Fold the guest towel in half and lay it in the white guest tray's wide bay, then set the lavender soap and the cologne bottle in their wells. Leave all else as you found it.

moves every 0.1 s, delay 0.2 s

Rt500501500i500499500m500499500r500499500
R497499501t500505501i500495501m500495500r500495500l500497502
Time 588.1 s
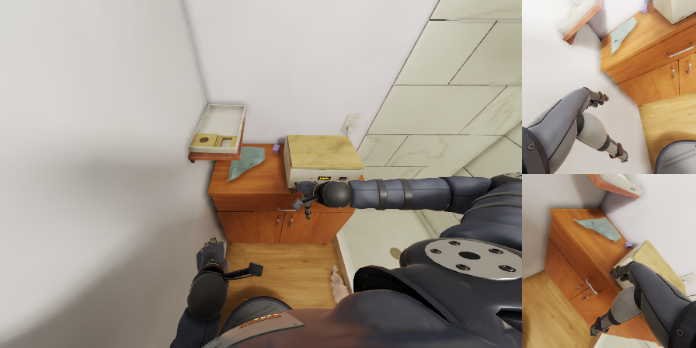C549 R540640338500600500468500595096t515488623i521606624m504606625r487607622l472604602e623567295 L472647288500600500532500405096t515512623i521394624m504394625r487393622l472396602e454629194 E481549

R491498502501500500500t500504501i500494501
R481497504503499500500t500508501i500493501m500495500r500495500l500497502
R471495507504499500500t500507500i500494500m500495500r500495500l500496502
R461493510505498500500t500506500i500495500m500495500r500495500
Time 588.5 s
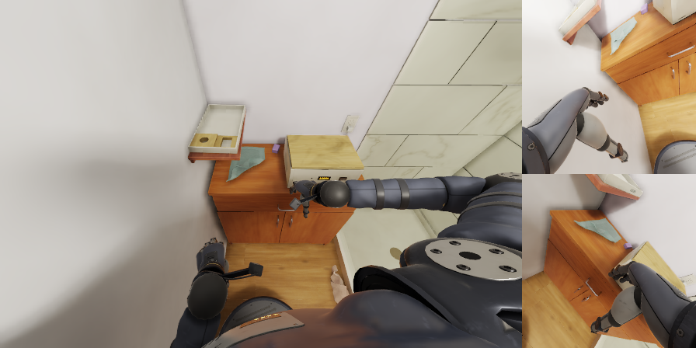C549 R537640339500600501468499595094t515492624i521600625m504602625r488602622l472602604e622568296 L472647288500600500532500405096t515512623i521394624m504394625r487393622l472396602e454629194 E481549

R454492511506498500500t500505500i500496500m500495500r500495500l500497502
R451491512507498500500t500506500i500495500m500495500r500495500
R451491512507498500500t500506500i500495500m500495500r500495500l501498501e459523526
R454492511507498500500t500506500i500496500m500495500r500495500l501495502e459517524
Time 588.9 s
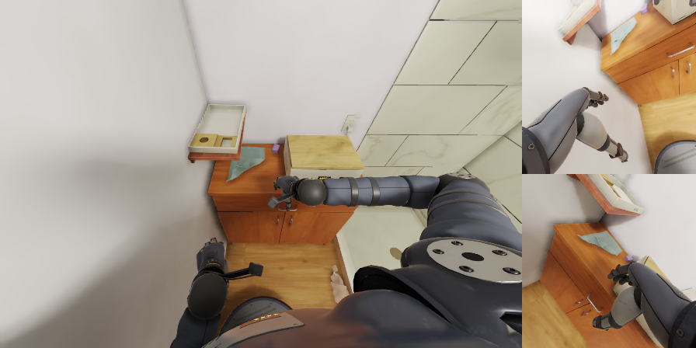C549 R520637343500600509466492594080t515500624i521594625m504596625r488596622l472598606e611578305 L472647288500600500532500405096t515512623i521394624m504394625r487393622l472396602e454629194 E481549

R459493509506498500500t500505500i500495500m500495500r500495500l500495502
R469494507505498500500t500505500i500495500m500495500r500495500
R480496504t500505500i500495500m500495500r500495500l500496501
R490498502502500500500t500505500i500495500m500495500r500495500l500493501
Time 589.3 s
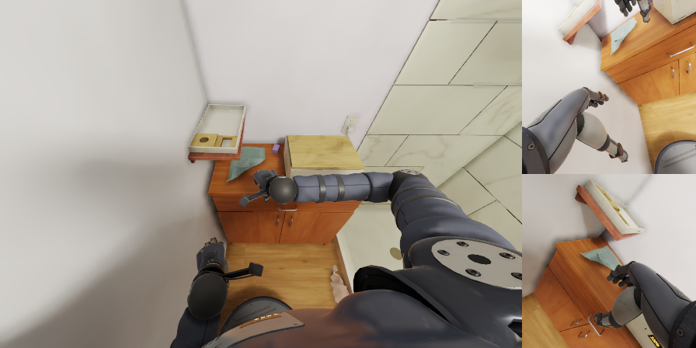C549 R502634348500598518463483591067t515507624i521587625m504590625r488590622l472592608e594587315 L472647288500600500532500405096t515512623i521394624m504394625r487393622l472396602e455629194 E481549

R496499501t500504500i500495500m500495500r500495500
Rt500504500i500495500m500495500r500495500l500494500
Rt500504500i500495500m500495500r500495500l500495500
Rt500504500i500495500m500495500r500495500l500495500
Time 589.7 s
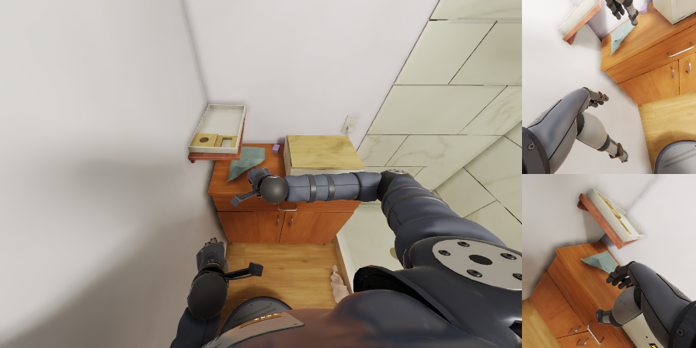C549 R497633350500598521463481591055t515512624i521581625m504584625r488584622l472585609e588589318 L472647288500600500532500405096t515512623i521394624m504394625r487393622l472396602e454629194 E481549

Rt500504500i500495500m500495500r500495500l500495500 Le492502503
Rt500504500i500495500m500495500r500495500l500495500 Le477504511
Rt500504500i500495500m500495500r500495500l500495500 Le466505517
Rt500504500i500495500m500495500r500495500l500495500 Le463504521
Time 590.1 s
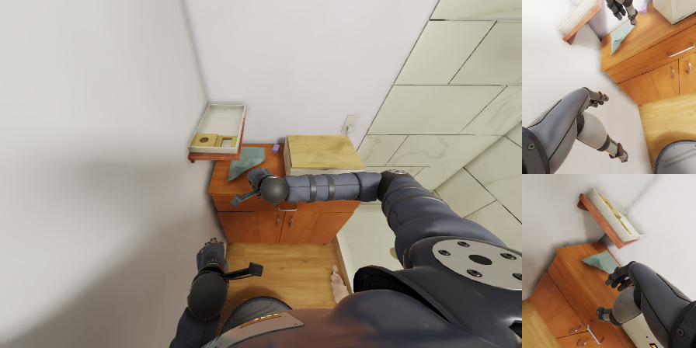C549 R497633350500598521463481591045t515517624i521575625m504578625r488578622l472579609e588589318 L472647288500600500532500405096t515512623i521394624m504394625r487393622l472396602e453629195 E481549

Rt500504500i500495500m500495500r500495500l500495500 Le463503523
Rt500504500i500495500m500495500r500495500l500495500 Le474501517
Rt500504500i500495500m500495500r500495500l500495500 L499500501
Rt500504500i500495500m500495500r500495500l500495500
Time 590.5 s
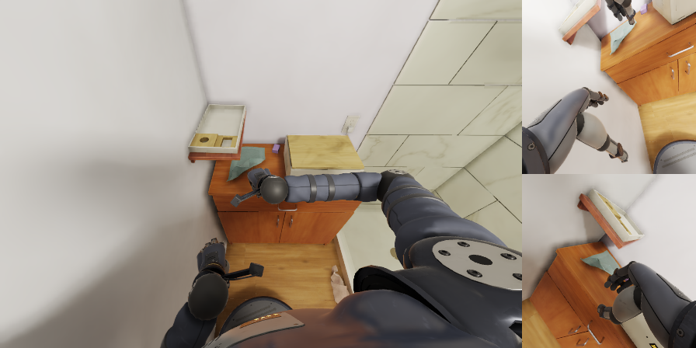C548 R497633350499598521463481591034t515521624i521569625m504572625r488571622l472572609e588589318 L472647288500600500532500405096t515512623i521394624m504394625r487393622l472396602e439631203 E481549

Rt500504500i500495500m500495500r500495500l500495500 L499501500
Rt500504500i500495500m500495500r500495500l500495500
Rt500504500i500494500m500495500r500495500l500495500
R498500500t500504500i500494500m500495500r500495500l500495500
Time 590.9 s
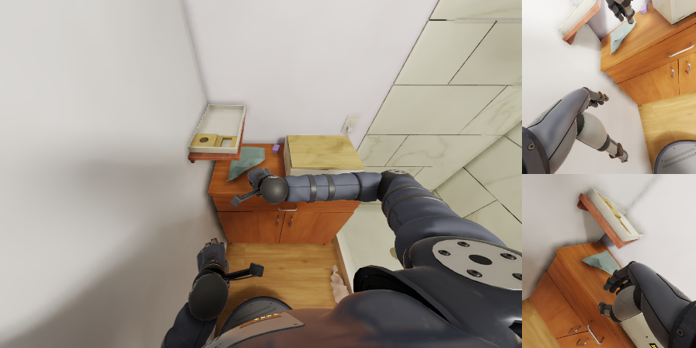C549 R497633350500598521463481591024t515526624i521563626m504565625r488565622l472566609e588589318 L472647287500600500532500405096t515512623i521394624m504394625r487393622l472396602e439631202 E481549

Rt500505500i500494500m500495500r500495500l500495500
Rt500505500i500494500m500495500r500495500l501495500
Rt500505500i500494500m500495500r500495500l501495500
Rt500505500i500495500m500495500r500495500l500495500
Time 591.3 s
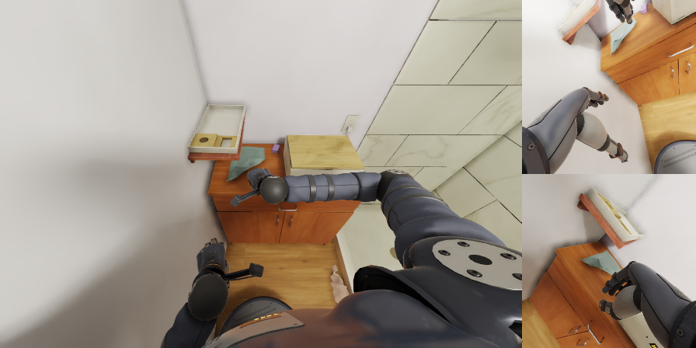C549 R497633350500598521463481591012t515531624i521556626m504559625r488559622l472560609e588589318 L472647287500600500532500405096t515512623i521394624m504394625r487393622l472396602e439631202 E481549

Rt499505500m500495500r500495500l500495500
Rt499505500m500495500r500495500
Rt500505500 L500501500
Rt500505500 L502504502
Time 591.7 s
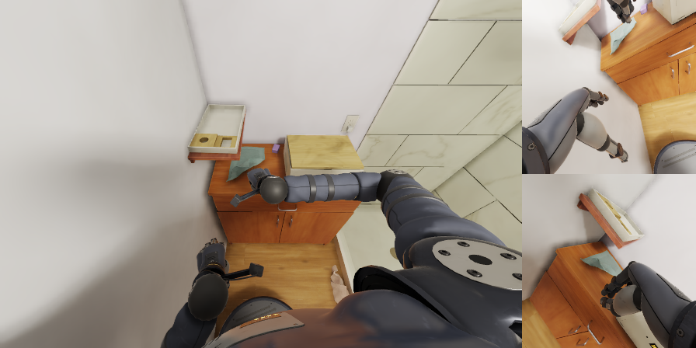C549 R497633350500598521463481591001t515537624i521551626m504553626r488553622l472554609e588589318 L472647287500600500532500405096t515512623i521394624m504394625r487393622l472396602e439631202 E481549

Rt500503499i500498499m500499499 L505509504500500499500
Rt501513495i499492497m500496498 L509514506499500499500e501501505
Rt503522490i499487494m500494497 L512519507e500501507
Rt503523490i499487494m500494497 L514523509500501499500e501502508
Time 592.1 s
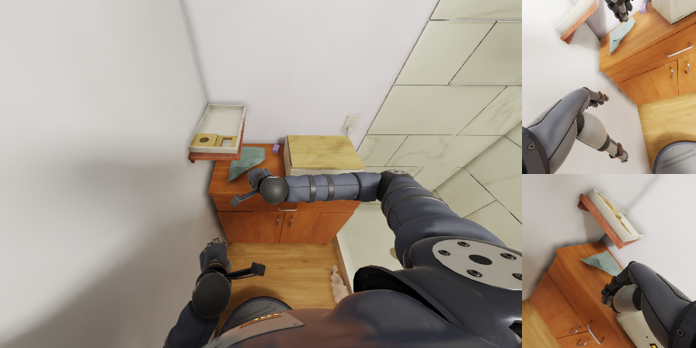C549 R497633350500598521463481591000t515540625i521551626m504550625r488551622l472553609e589589318 L474650288501600500532500405096t515512623i521394624m504394625r487393622l472396602e440631202 E481549

R500502503t502513495i499492497m500497499 L516530511499501499500e503502508
Rt501502499i499497499m501500500 L518535512498501499500e504502510
Rt501499500i499498499m500501500 L520539513499501498500e504501511
Ri500498499 L520544512498502498500e503502511
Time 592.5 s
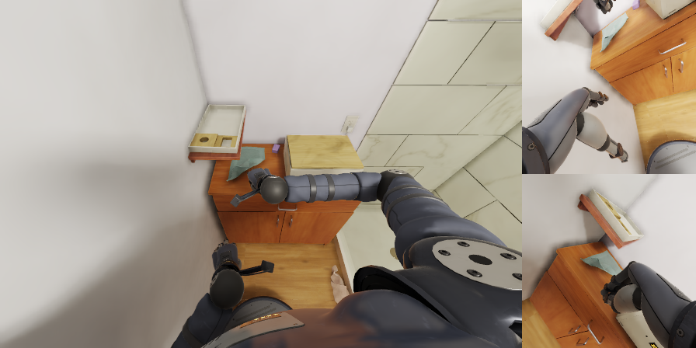C548 R497632350499598521463480591000t514544623i521551626m504549625r488551622l473553609e588589319 L481661292501600498531498405096t515512623i521394624m504394625r487393622l472396602e440632206 E481549

L520549510498502498500e503502513
Rm500499500 L518552510498502498500e503501514
L497504505499500499500 B500500500
hold
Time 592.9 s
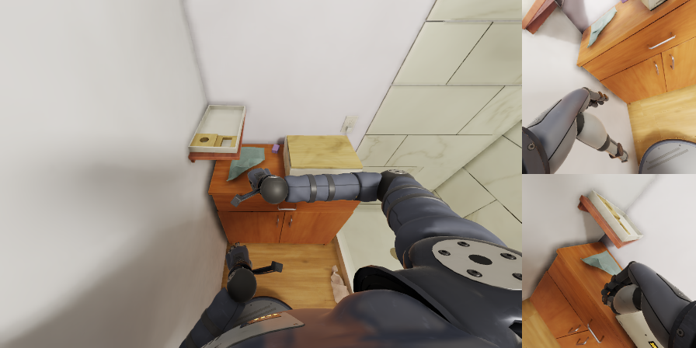C548 R497632351499598521463480591000t514541624i521551626m504550625r488551622l473553609e587589320 L487673295503600496529496404096t515512623i521394624m504394625r487393622l472396602e442632211 E481549

L497503506
hold
hold
Ri500497499 L498502504e503500498
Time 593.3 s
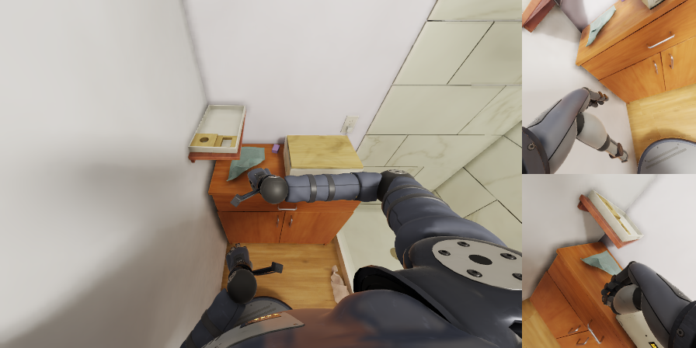C548 R497632351499598521463480591000t515541624i521551626m504549625r488551622l473553609e588589320 L488674294503600496529495405096t515512623i521394624m504394625r487393622l472396602e442632210 E481549

Le507500495
Le510499493
R500500499t500503499 L499500499e509499493
L500499497500500500500
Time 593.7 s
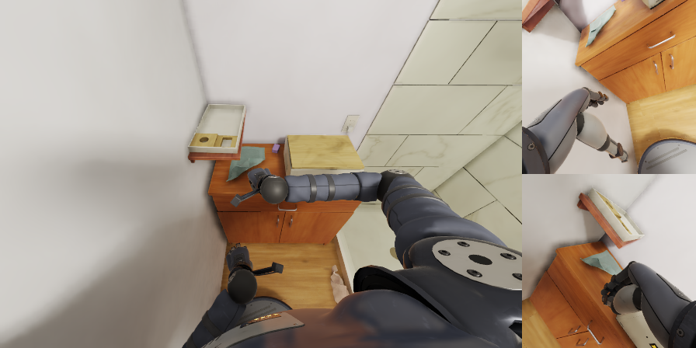C549 R498633349500598520463481591000t515541624i522551625m504549625r488551622l473553609e589589317 L489674293504600495529494404096t515512623i521394624m504394625r487393622l472396602e445632206 E481549

R500499498
hold
hold
Rt501503500i499497499 E503500
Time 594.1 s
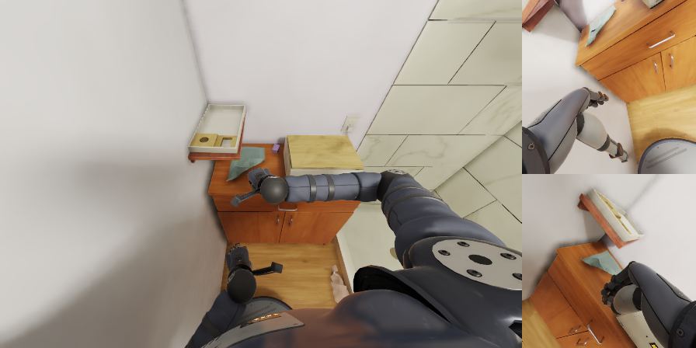C549 R497633350500598521463481591000t514541623i522551625m504549625r488551622l473553609e588589318 L488674293504600495529494404096t515512623i521394624m504394625r487393622l472396602e446632206 E481549

E518503
E543507
Rt501503499 E575512
R500500500 E605516
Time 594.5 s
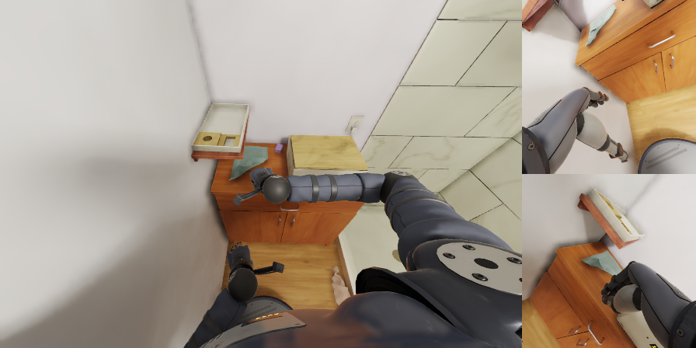C549 R502633350500598521466481592000t514541624i521551626m504549625r488551622l473553609e591589315 L490674294503600495525494403096t515512623i521394624m504394625r487393622l472396602e446632208 E483549

E631520
E649523
E658524
E658524
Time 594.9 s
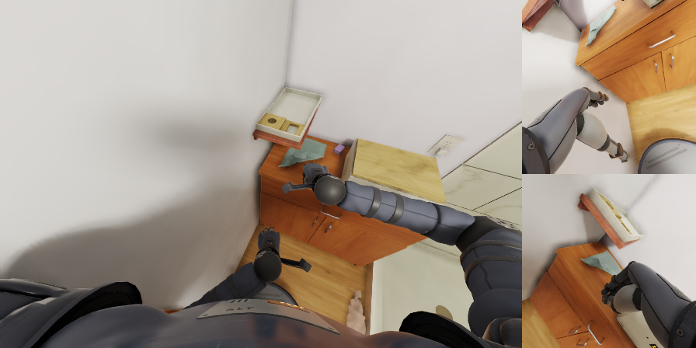C553 R554632339509598518510481598000t514542624i521551626m504550625r488551622l473553609e619587268 L519673293501600494481494402096t515512623i521394624m504394625r487393622l472396602e441630235 E509553

Ri500497499 E648523
E630520
E604516
E572511
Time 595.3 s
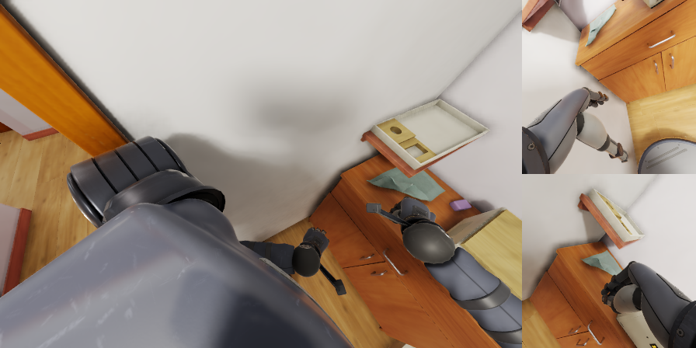C559 R609630286519598509568481571000t514542624i521551626m504550625r488551622l473553609e616586190 L553671272497600495424494435096t515512623i521394624m504394625r487393622l472396602e456629274 E548559

hold
hold
hold
hold
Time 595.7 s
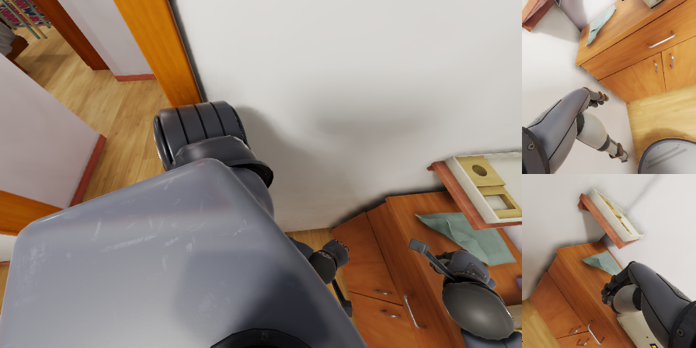C562 R620629252521598503586481547000t515542624i522551626m504550625r488551622l473553609e598585158 L562670255495600496408494461096t515512623i521394624m504394625r487393622l472396602e471628287 E565562

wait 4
L500503498
L501508495
L502515492499501501500e505501500
L502521489e508501501
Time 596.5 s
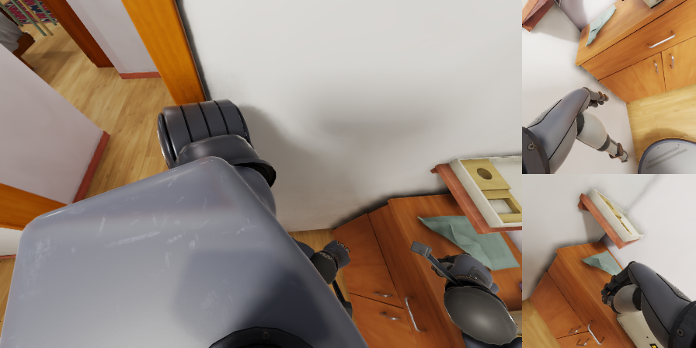C562 R620629251521598502587481546000t515542624i522551626m504550625r488551622l473553609e597585157 L562671254495600496408494462096t515512623i521394624m504394625r487393622l472396602e471628287 E566562

L502527486498501501500e509501500
L501533484498501502500e511501498
L499538483498501502500e512501498
L498542483498501502500e514501498
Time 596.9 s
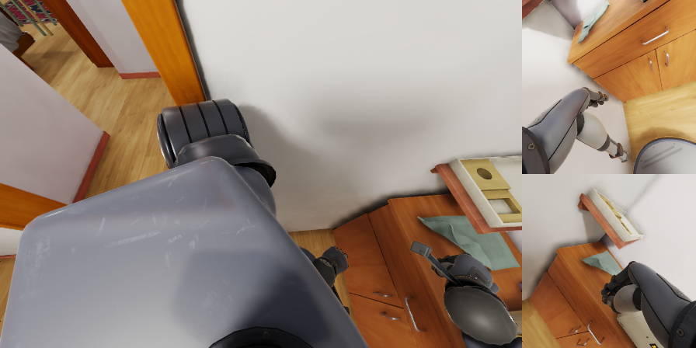C562 R620629251521598502587481546000t515542624i522551626m504550625r488551622l473553609e597585157 L563679250494600494407492463096t515512623i521394624m504394625r487393622l472396602e474628287 E566562

L495545485498501503500e515501498
L493547488498501503500e515501498
L490548491498501503500e515500498
L488548495498500503500e516499498
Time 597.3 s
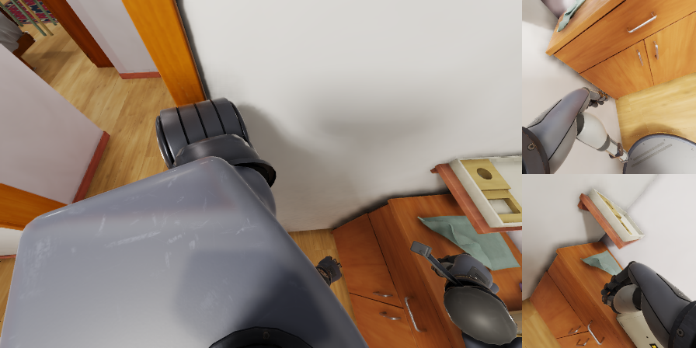C562 R620629251521598502587481546000t515542624i522551626m504550625r488551622l473553609e597585157 L562698243490599492407488465096t515512623i521394624m504394625r487393622l472396602e480629286 E566562

L486546500498499504500e516499498
L485544505499499504500e516499498
L485540510500499504500e515499498
L485536514500499504500e514499498
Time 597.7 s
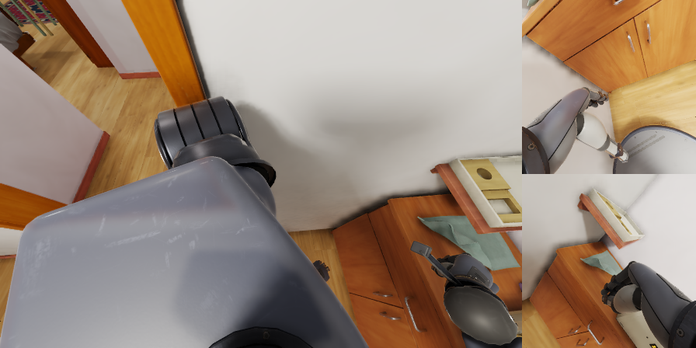C562 R620629251521598502587481546000t515542624i522551626m504550625r488551622l473553609e597585157 L557718240485598489408482465096t515512623i521394624m504394625r487393622l472396602e487629284 E566562

L486531515500498503500e513498498
L487527517501498503500e512498499
L490522517501498502500e510499499
L492516515500498502500e508499499
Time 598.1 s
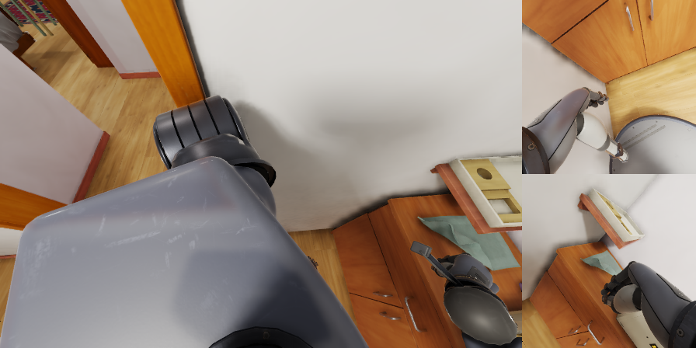C562 R620629251521598502587481546000t515542624i522551626m504550625r488551622l473553609e597585157 L550734245479597489410477463096t515512623i521394624m504394625r487393622l472396602e494628283 E566562

L494511513e506499500
L496508509501499501500e504499499
L498504505e503500499
hold
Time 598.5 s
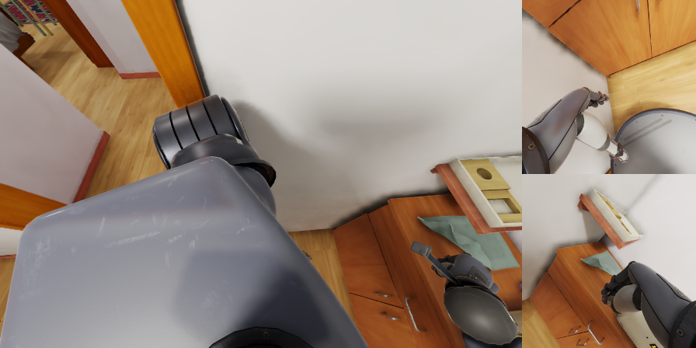C562 R620629251521598502587481546000t515542624i522551626m504550625r488551622l473553609e597585157 L546742252477597489411474461096t515512623i521394624m504394625r487393622l472396602e497627283 E566562

hold
hold
E496499
E480497
E454493
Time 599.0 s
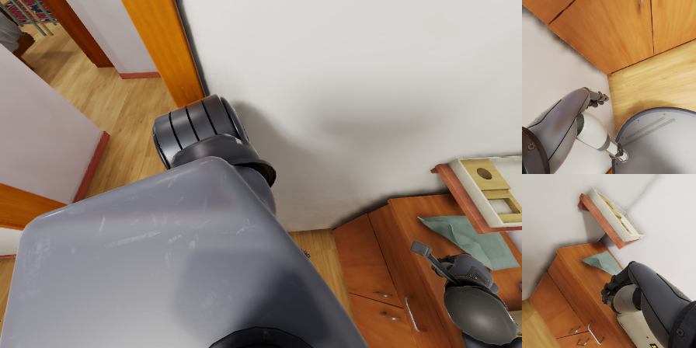C562 R620629251521598502587481546000t515542624i522551626m504550625r488551622l473553609e597585157 L546743253477597490412474460096t515512623i521394624m504394625r487393622l472396602e498627283 E566562

E422488
E392484
E367480
E350477
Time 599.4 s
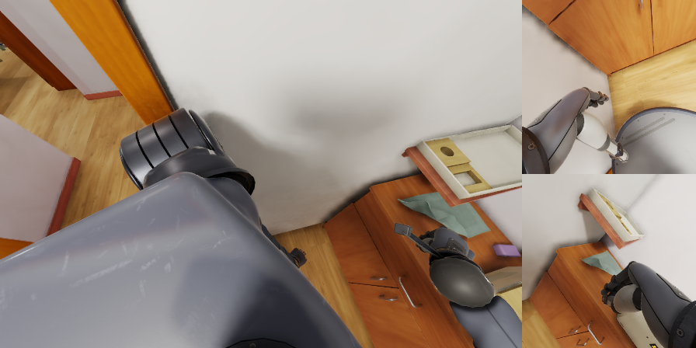C560 R614630275520598507575481563000t515542624i522551626m504550625r488551622l473553609e611585178 L541743262479597485422474443096t515512623i521394624m504394625r487393622l472396602e488628280 E554560

E342475
E343476
E353478
E372481
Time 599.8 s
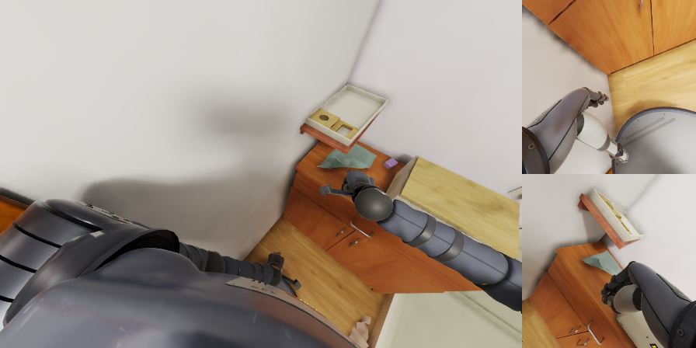C554 R568631332512598517523481595000t515542624i522551626m504550625r488551622l473553609e623587252 L517745278492597476472474408096t515512623i521394624m504394625r487393622l472396602e463629261 E517554

E399484
E431489
hold
hold
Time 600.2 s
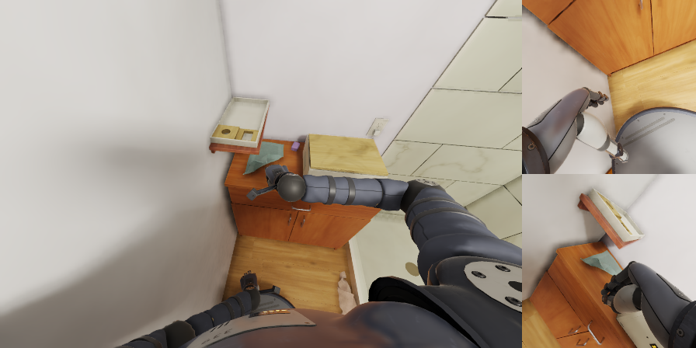C549 R508633350501598521471481594000t515542624i522551626m504550625r488551622l473553609e596589310 L492747278506597475523474406096t515512623i521394624m504394625r487393622l472396602e454631236 E486550

hold
hold
hold
hold
